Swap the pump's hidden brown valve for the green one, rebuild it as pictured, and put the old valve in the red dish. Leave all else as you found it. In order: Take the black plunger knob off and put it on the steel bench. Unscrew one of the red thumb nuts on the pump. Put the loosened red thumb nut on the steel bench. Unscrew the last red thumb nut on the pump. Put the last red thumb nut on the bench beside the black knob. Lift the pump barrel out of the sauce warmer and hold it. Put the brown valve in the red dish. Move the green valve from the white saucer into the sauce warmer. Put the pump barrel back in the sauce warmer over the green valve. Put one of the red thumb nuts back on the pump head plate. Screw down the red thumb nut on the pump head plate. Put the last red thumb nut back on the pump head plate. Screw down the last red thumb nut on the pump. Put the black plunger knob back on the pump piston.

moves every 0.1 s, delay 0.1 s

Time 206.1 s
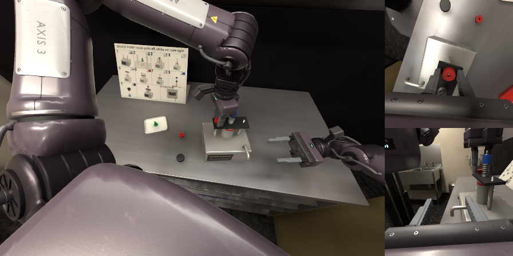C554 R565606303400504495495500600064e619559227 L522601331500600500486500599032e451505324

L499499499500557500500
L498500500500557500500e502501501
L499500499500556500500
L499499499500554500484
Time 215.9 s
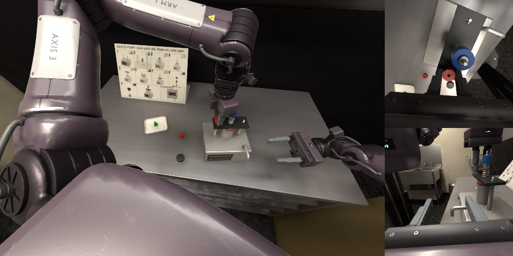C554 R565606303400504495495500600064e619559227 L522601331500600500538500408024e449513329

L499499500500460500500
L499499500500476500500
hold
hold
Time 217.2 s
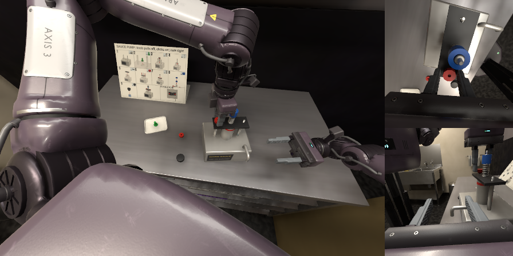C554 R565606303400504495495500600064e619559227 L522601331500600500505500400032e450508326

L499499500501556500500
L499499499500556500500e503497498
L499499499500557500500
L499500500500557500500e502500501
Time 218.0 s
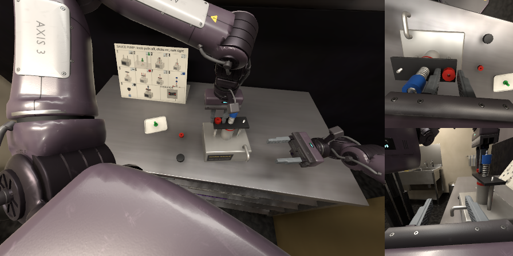C554 R565606303400504495495500600064e619559227 L522601331500600500401500512032e451504323

L499499500500556499500e501502502
L499499500500557500500
L499500499500557500500e503503502
L499500499501556500500
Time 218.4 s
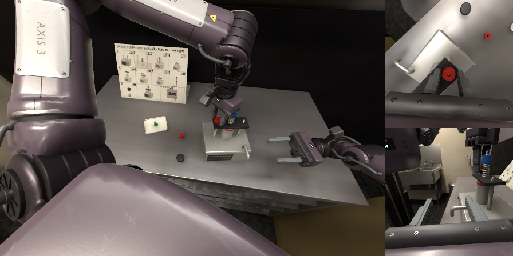C554 R565606303400504495495500600064e619559227 L522601331500600500446500584032e451505323

L498499499500556500500e502502502
L499499499500557500500
L499500499500557500500e503500500
L499499499500556500500e502502501
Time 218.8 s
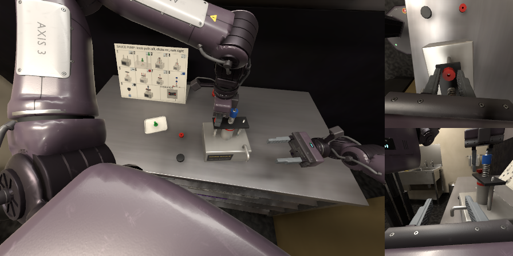C554 R565606303400504495495500600064e619559227 L522601331500600500529500596032e451505324

L499499499500556500500
L499500500500555500484
L499500499500544500500
L499499499500528500500
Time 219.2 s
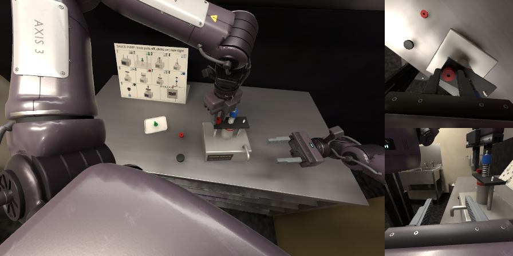C554 R565606303400504495495500600064e619559227 L522601331500600500592500540032e451503322

L498499499500503500500
L499499500500478500500
L499499500500458500500
L499499500500447499500e500509507
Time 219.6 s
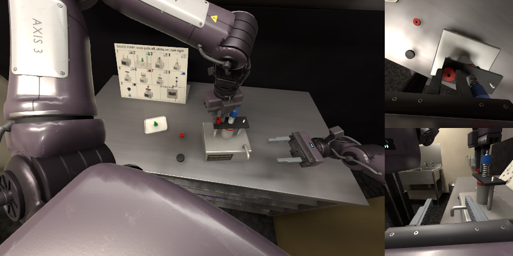C554 R565606303400504495495500600064e619559227 L522601331500600500595500533025e451503322

L499499500500442500500
L499499500500442500500
L499499500500442500500
L499499500500442500500e501509506
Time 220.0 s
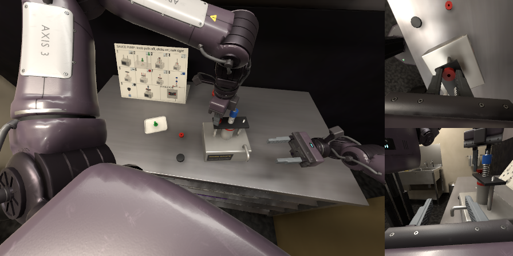C554 R565606303400504495495500600064e619559227 L522601331500600500538500593025e450508326

L499499500501442500500
L499499499501441500500
L499499499500441500500e501502502
L499499499500442500500e503497499
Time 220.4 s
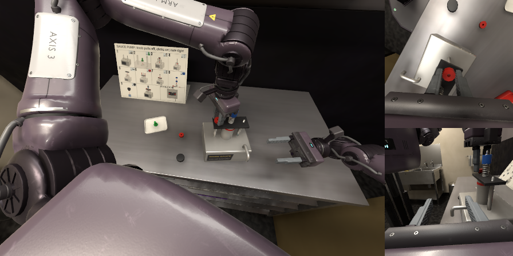C554 R565606303400504495495500600064e619559227 L522601331500600500451500587025e449512329

L499499499501442500500
L499499499501442500500e502499499
L499499499500442500500
L499499499500442500500e503499499
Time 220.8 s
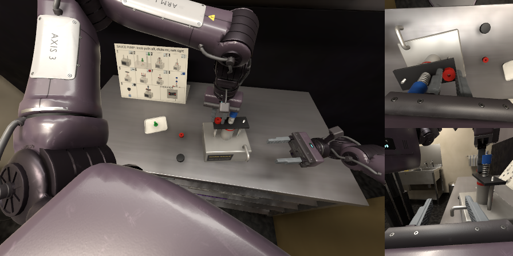C554 R565606303400504495495500600064e619559227 L522601331500600500401500516025e449512328

L499499499500442500500e503497498
L499499499500442500500
L499499499500441500500e503500501
L499499499500441500500e504497499
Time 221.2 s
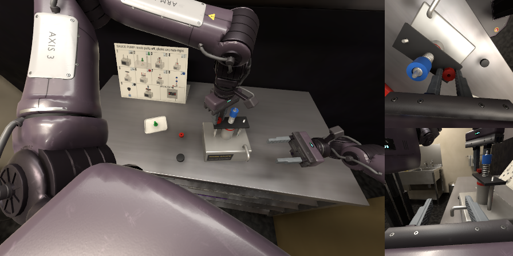C554 R565606303400504495495500600064e619559227 L522601331500600500426500433025e449512329

L499499499500442500500
L499499500500442500500e503500500
L499499500500442500500
L499499500500443500500e502504502
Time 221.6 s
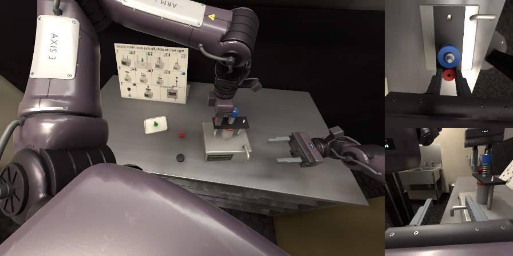C554 R565606303400504495495500600064e619559227 L522601331500600500506500400025e449512328

L499499500500450500500e503498499
L499499500500460500500e503496498
L499499500500477500500
L499499500500492500500
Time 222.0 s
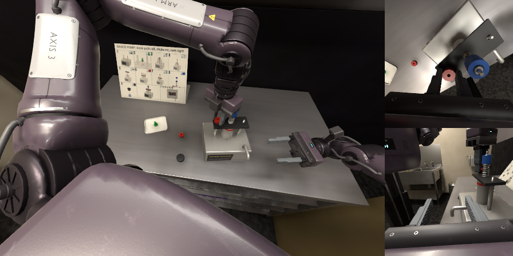C554 R565606303400504495495500600064e619559227 L522601331500600500573500432025e449512328

hold
hold
L499499500500503500510
L499499500500508500507
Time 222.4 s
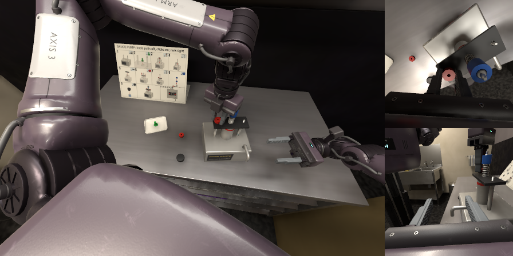C554 R565606303400504495495500600064e619559227 L522601331500600500578500437025e449512329

L499499500500527500500
L499499500500547500500e503491494
L499499499500556500500
L499499498500557500500
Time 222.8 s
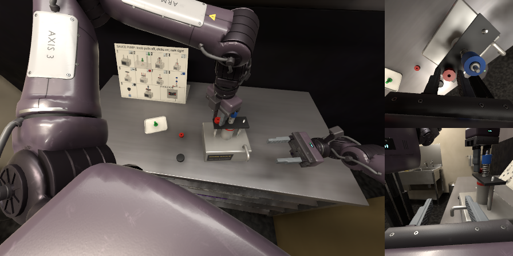C554 R565606303400504495495500600064e619559227 L522601332500600500547500412032e450510327

L499499499500557500500e504490494
L499499499500557500500
L499500499500557500500
L499500499500557500500e502499499
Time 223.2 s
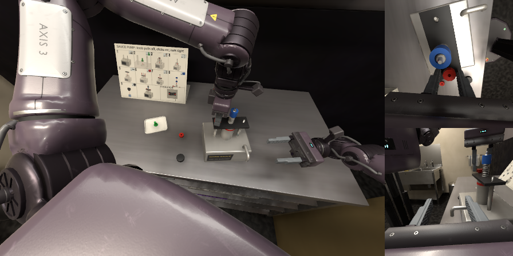C554 R565606303400504495495500600064e619559227 L522601331500600500462500407032e451506324

L499499499500556500500
L498499500500556500500e501501501
L499499500500557499500
L499500499500557499500e502502502
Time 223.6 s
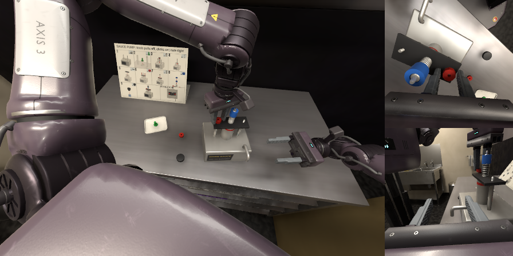C554 R565606303400504495495500600064e619559227 L522600331500600500405500469032e451505324

L499500499501557500500
L499500499501556500500e503501501
L499499499500556500500
L498499499500557500500e502500500
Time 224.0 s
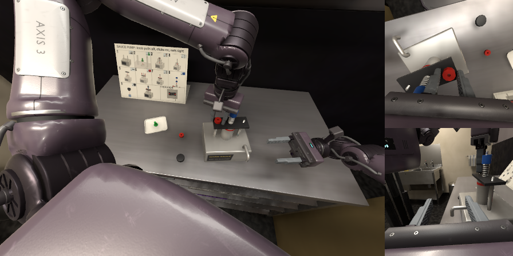C554 R565606303400504495495500600064e619559227 L522601331500600501416500553032e451505324

L499499500500557500500e502503502
L499500500500556500500
L499499499500556500500e502502501
L499499499500557500500
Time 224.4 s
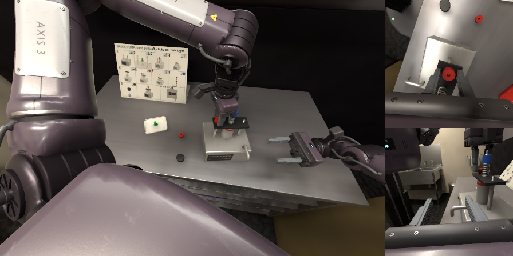C554 R565606303400504495495500600064e619559227 L522601331500600500486500599032e451504323

L499500499500557500500e503502502
L499499499500557500500
L499499499500556500500e503500501
L499499499500554500484e502503502
